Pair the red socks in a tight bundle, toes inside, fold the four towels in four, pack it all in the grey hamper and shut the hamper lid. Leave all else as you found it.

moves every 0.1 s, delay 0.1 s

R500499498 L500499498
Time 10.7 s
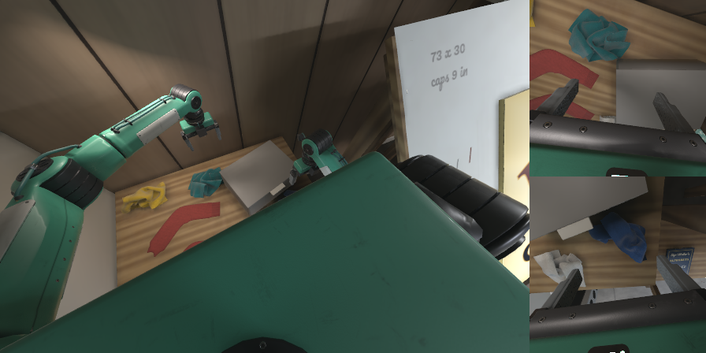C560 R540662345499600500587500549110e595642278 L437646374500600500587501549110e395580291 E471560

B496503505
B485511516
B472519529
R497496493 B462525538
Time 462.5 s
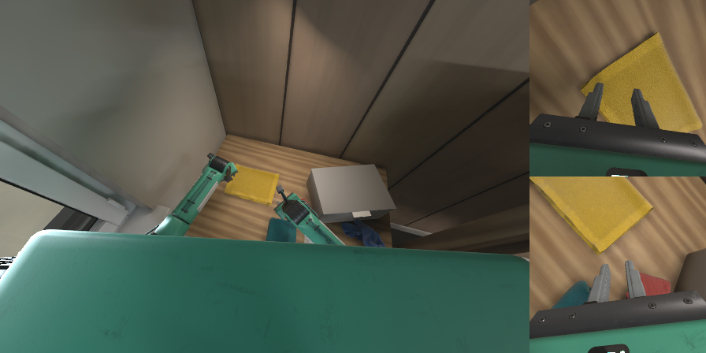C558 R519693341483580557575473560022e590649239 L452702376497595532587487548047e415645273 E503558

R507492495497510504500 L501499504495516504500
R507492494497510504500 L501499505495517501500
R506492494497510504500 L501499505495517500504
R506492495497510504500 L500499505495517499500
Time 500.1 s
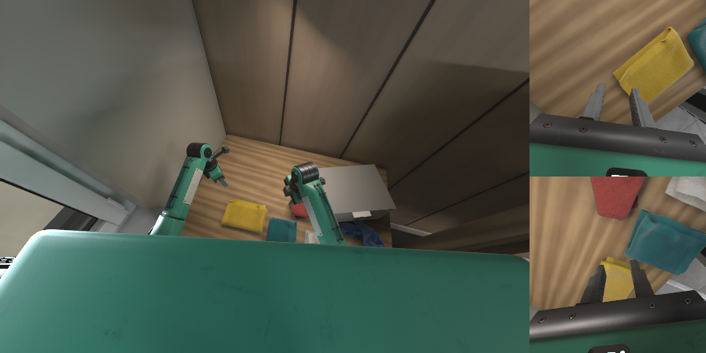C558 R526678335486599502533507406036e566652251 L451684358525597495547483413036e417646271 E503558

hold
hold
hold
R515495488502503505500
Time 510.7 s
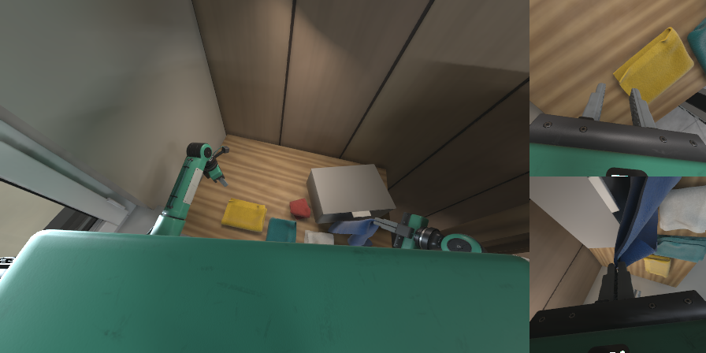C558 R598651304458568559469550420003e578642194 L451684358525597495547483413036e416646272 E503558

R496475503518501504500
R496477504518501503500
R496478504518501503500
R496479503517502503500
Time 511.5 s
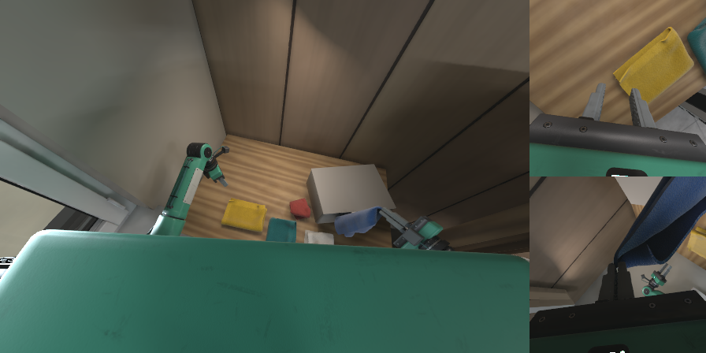C558 R595633307455527585460579453002e559643195 L451684358525597495547483413036e416646272 E503558

hold
hold
hold
hold
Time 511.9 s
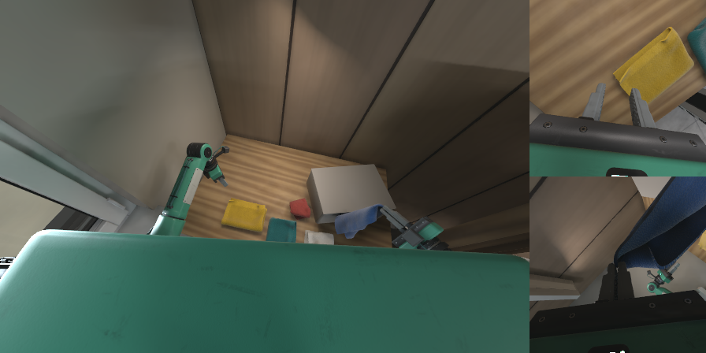C558 R595632308455521587458581459002e556644196 L451684358525597495547483413036e416646272 E503558

hold
hold
hold
hold
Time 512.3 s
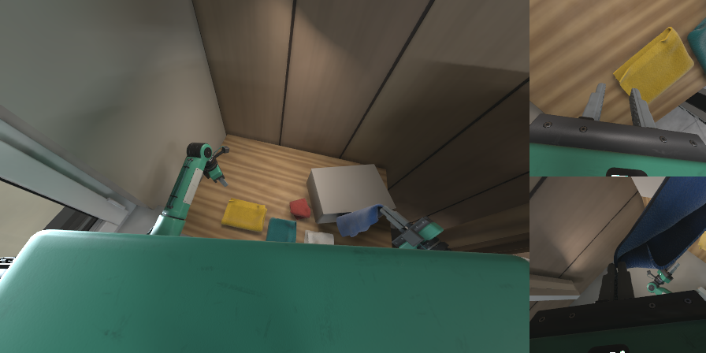C558 R595632308455521587458581459002e556644196 L451684358525597495547483413036e416646272 E503558

hold
hold
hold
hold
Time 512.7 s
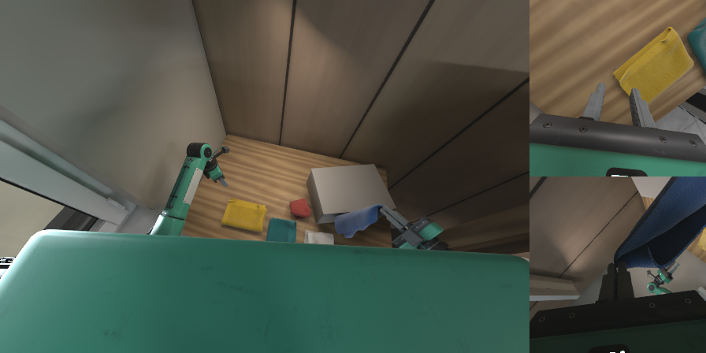C558 R595632308455521587458581459002e556644196 L451684358525597495547483413036e416646272 E503558

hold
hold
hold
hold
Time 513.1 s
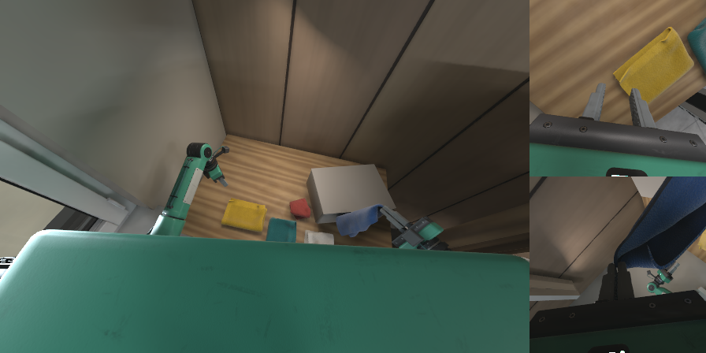C558 R595632308455521587458581459002e556644196 L451684358525597495547483413036e416646272 E503558

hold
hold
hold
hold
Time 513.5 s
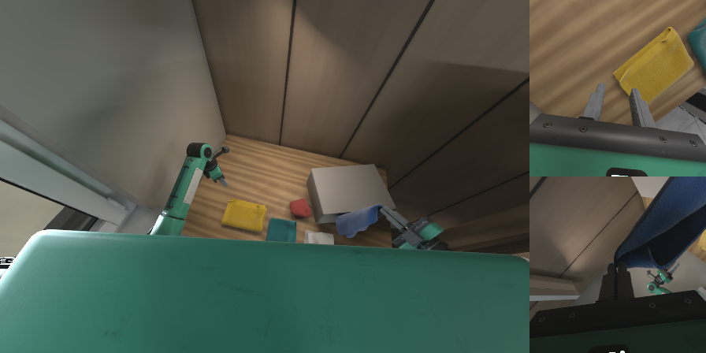C558 R595632308455521587458581459002e556644196 L451684358525597495547483413036e416646272 E503558

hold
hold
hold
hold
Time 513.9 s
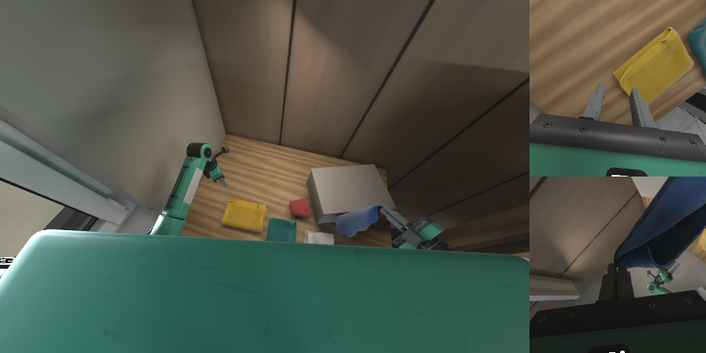C558 R595632308455521587458581459002e556644196 L451684358525597495547483413036e416646272 E503558

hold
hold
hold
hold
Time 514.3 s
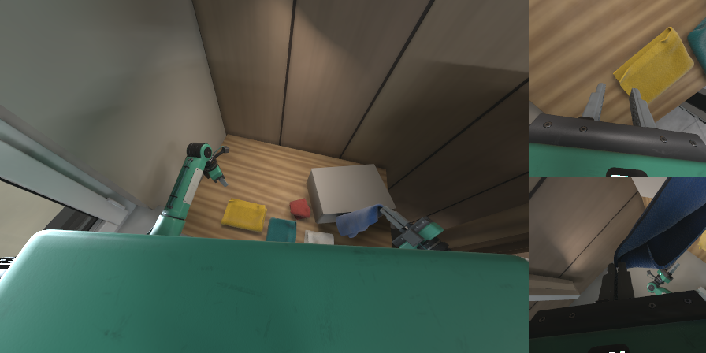C558 R595632308455521587458581459002e556644196 L451684358525597495547483413036e416646272 E503558

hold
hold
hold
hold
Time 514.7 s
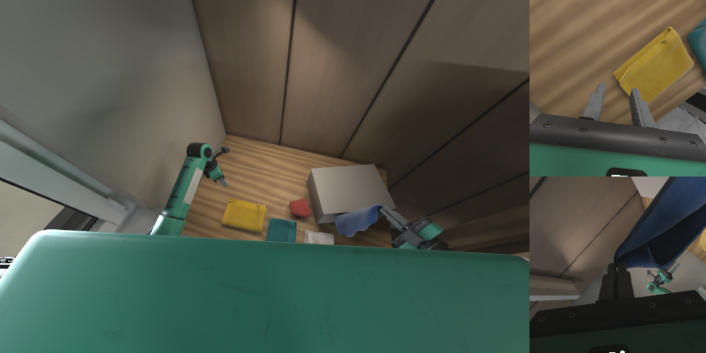C558 R595632308455521587458581459002e556644196 L451684358525597495547483413036e416646272 E503558

R499481500504499503500
R499464500507498506500
R500457501509498507500
R500459502510498508500e508506514
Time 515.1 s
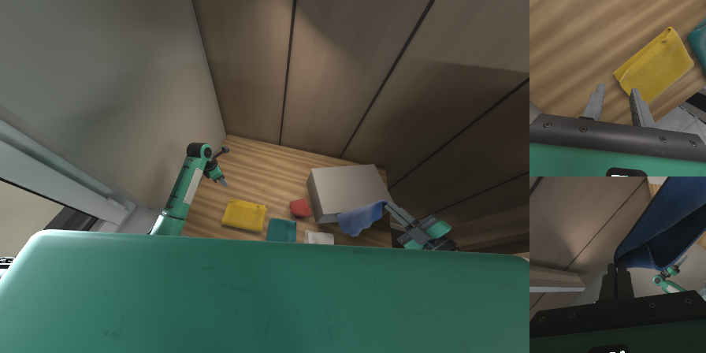C558 R594623308452514587455581462002e558644197 L451684358525597495547483413036e416646272 E503558

R500461504510498508500e506507517
R499463505509498508500e507507518
R499466505509497508500e507506518
R498468506508497507500e508506518
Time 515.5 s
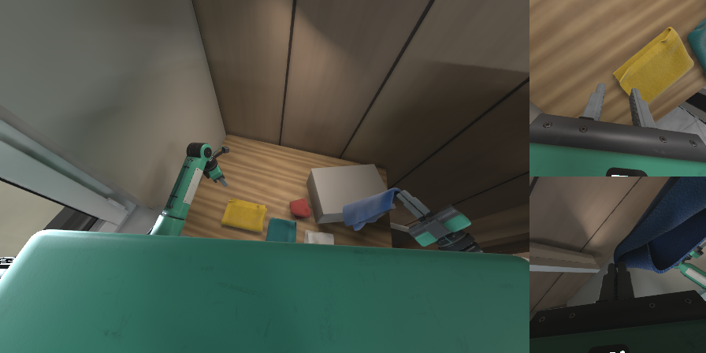C558 R594607310449497586447580471002e561646202 L451684358525597495547483413036e416646272 E503558

R496470510504497505500e513505518
R491470515501497504500e520505520
R486471520500496503500e523505523
R482473524499496503500e523506527
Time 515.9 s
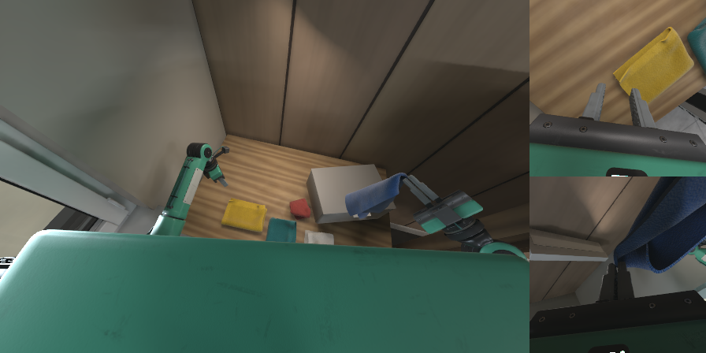C558 R592595315445490583443577472002e567649210 L451684358525597495547483413036e416646272 E503558

R478476527499496502500e519505531
R476481528499496502500e514504531
R475488526498497501500e509502528
R475494524497497500500e507502525
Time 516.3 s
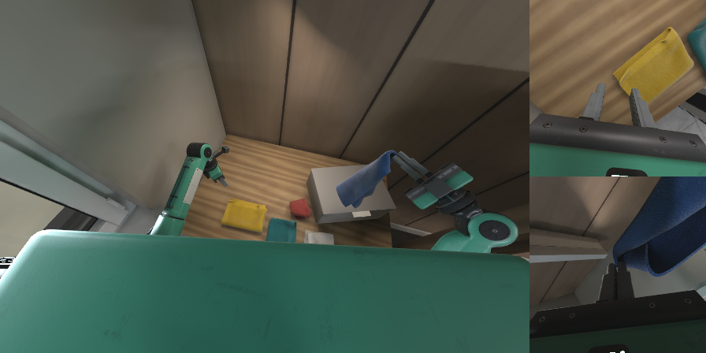C558 R582586327440490580443575467002e575651221 L451684358525597495547483413036e416646272 E503558

R474498524497497499500e506501525
R472500524496497498500e506500526
R469501525495497497500e505500527
R467502524495497496500e503500528
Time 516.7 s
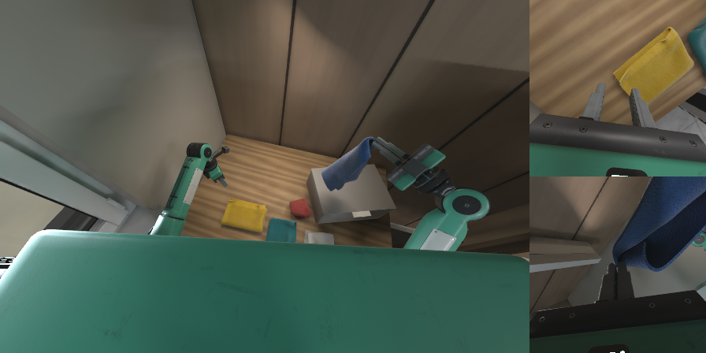C558 R571585337437495577446574460002e578651232 L451684358525597495547483413036e416646272 E503558

R466502524495496496500e501499529
R466503523495496497500e499499530
R466503522495497497500e497498529
R466503520495497496500e495498528
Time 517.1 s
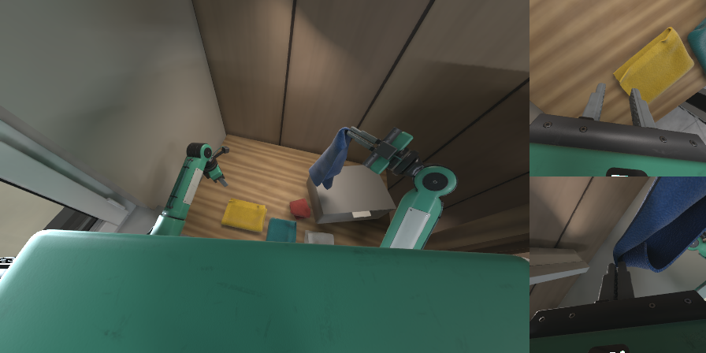C558 R557587348433504574452574452002e578651243 L451684358525597495547483413036e416646271 E503558

R467503518496497496500e494497527
R468505517496497496500e493497525
R468507515496497495500e492497523
R468508514496498495500
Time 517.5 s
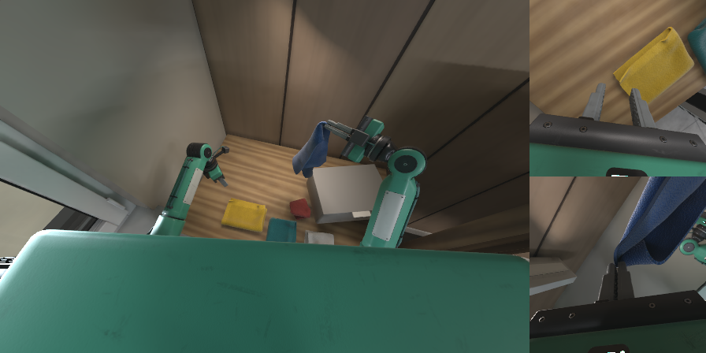C558 R544588356430512571458573446002e575651253 L451684358525597495547483413036e416646271 E503558

R468511514496498495500
R468512513496498494500
R470514512496498494500
R472515510496498495500
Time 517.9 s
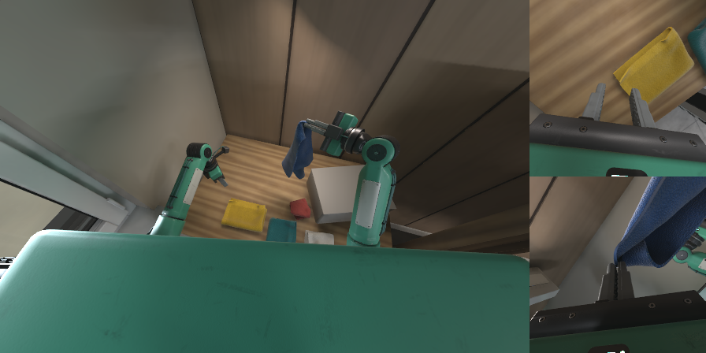C558 R530593362430522568466573441002e571650260 L451684358525597495547483413036e416646271 E503558

R474515508497498495500
R477514507497498495500
R480514506497498496500
R481515505498498496500
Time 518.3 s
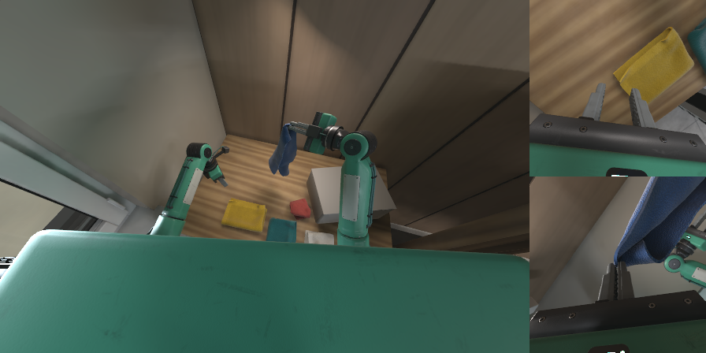C558 R520600366430530565472572437002e567649264 L451684357525597495547483413036e416646271 E503558

R483515504498498496500
R485515504498498497500
R487516503498498497500
R489516502498498497500
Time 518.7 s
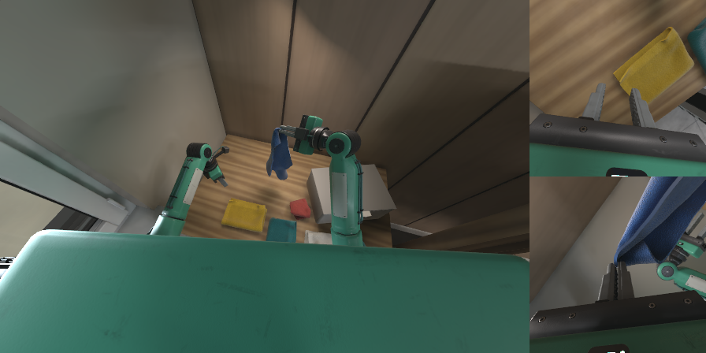C558 R513607369430535562477572434002e564649265 L451684357525597495547483413036e416646271 E503558

R493509500
R498503499
hold
hold
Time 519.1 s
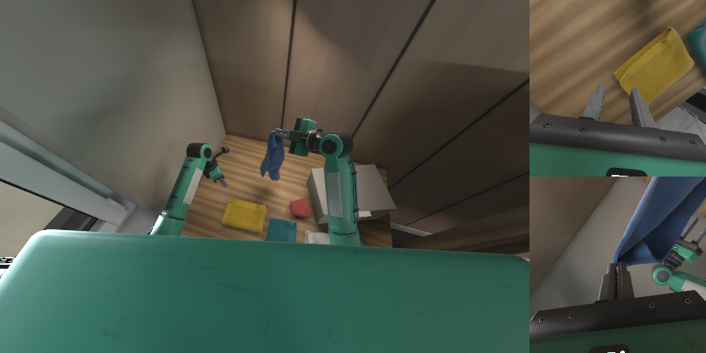C558 R510610369430537561480571433002e564649265 L451684357525597495547483413036e416646271 E503558

hold
hold
R501498498
R502498498
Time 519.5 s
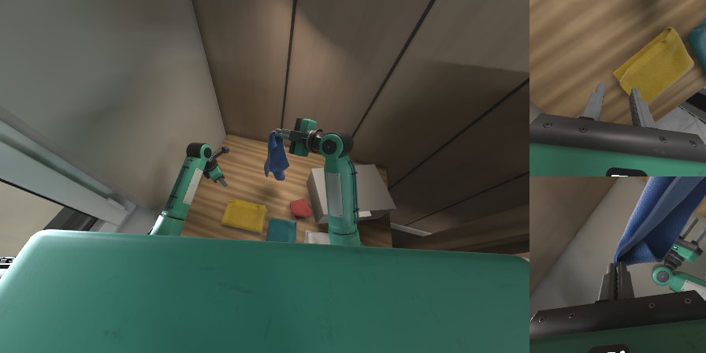C558 R510610369430537561480571433002e564649265 L451684357525597495547483413036e416646271 E503558

hold
hold
hold
hold
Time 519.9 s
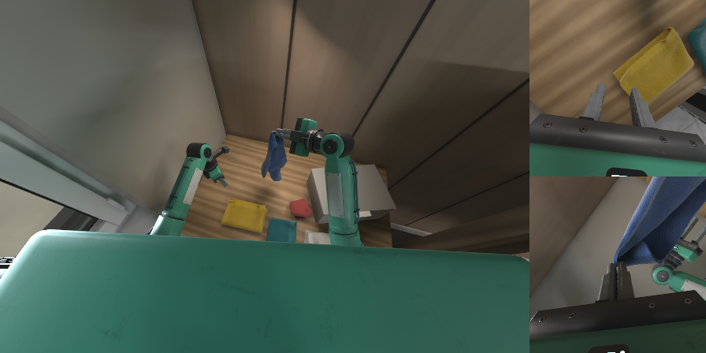C558 R510610369430537561480571433002e564649265 L451684357525597495547483413036e416646271 E503558

hold
hold
hold
hold
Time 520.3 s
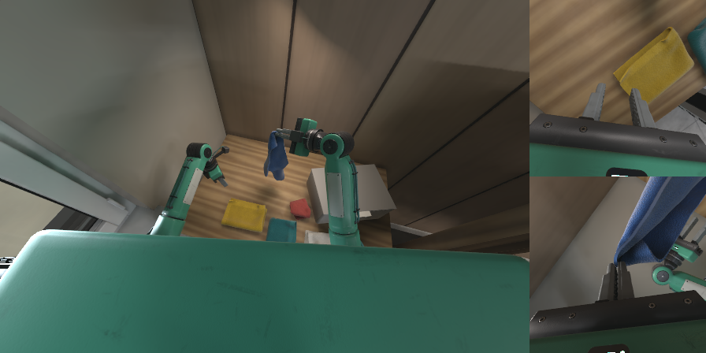C558 R510610369430537561480571433002e564649265 L451684357525597495547483413036e416646271 E503558

hold
hold
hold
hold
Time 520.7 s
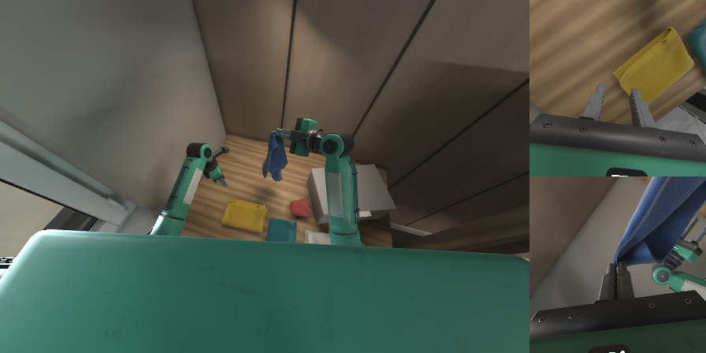C558 R510610369430537561480571433002e564649265 L451684357525597495547483413036e416646271 E503558

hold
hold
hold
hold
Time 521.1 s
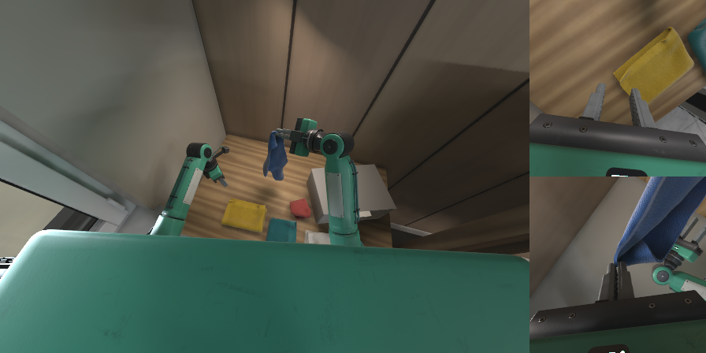C558 R510610369430537561480571433002e564649265 L451684357525597495547483413036e416646271 E503558

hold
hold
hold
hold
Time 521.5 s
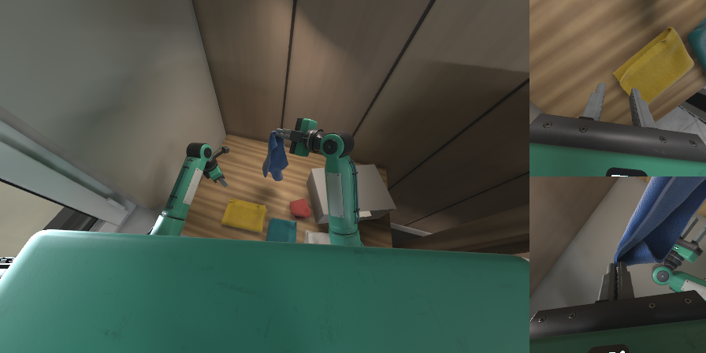C558 R510610369430537561480571433002e564649265 L451684357525597495547483413036e416646271 E503558

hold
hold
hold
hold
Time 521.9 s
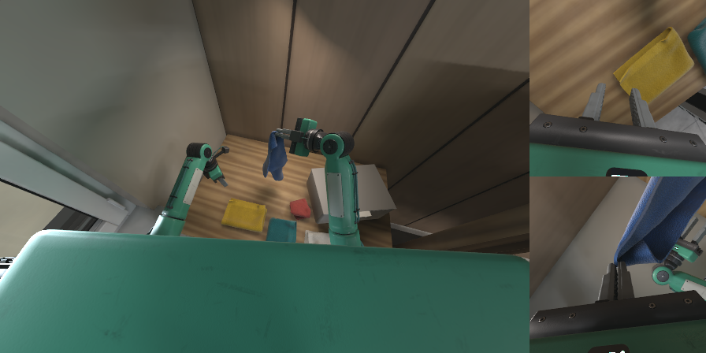C558 R510610369430537561480571433002e564649265 L451684357525597495547483413036e416646271 E503558

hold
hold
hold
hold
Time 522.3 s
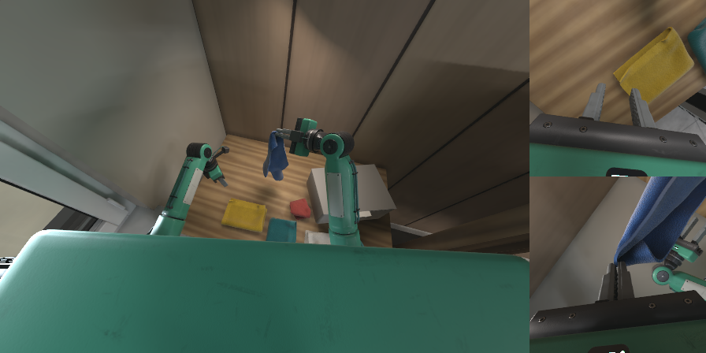C558 R510610369430537561480571433002e564649265 L451684357525597495547483413036e416646271 E503558

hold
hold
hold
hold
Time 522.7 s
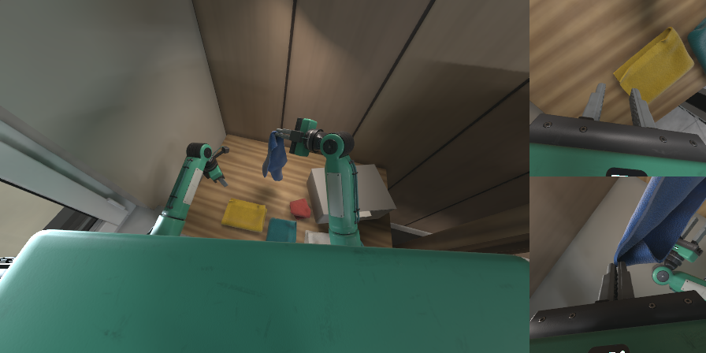C558 R510610369430537561480571433002e564649265 L451684357525597495547483413036e416646271 E503558

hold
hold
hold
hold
